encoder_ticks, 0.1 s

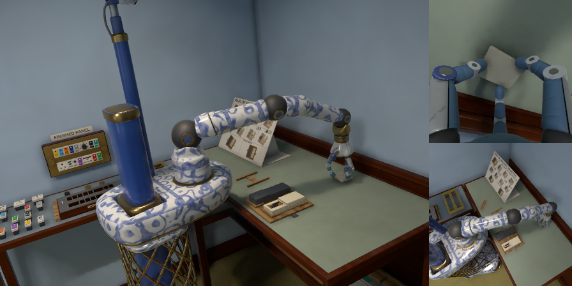R joints 27 76 25 43 -27 65 -85, 667 -199 30, 0 0 -100, 23 97 0, 53, tips 0 -32 145, 31 16 146, -32 17 146. Torso joints 584. Base. Camera -517 -1144 760, 49 81 -34, 82 -55 -13
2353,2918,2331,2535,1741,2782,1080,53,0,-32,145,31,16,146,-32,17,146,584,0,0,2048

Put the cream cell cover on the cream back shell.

2355,2906,2332,2545,1742,2786,1081,38,0,-30,145,22,13,144,-24,14,144,584,0,0,2048
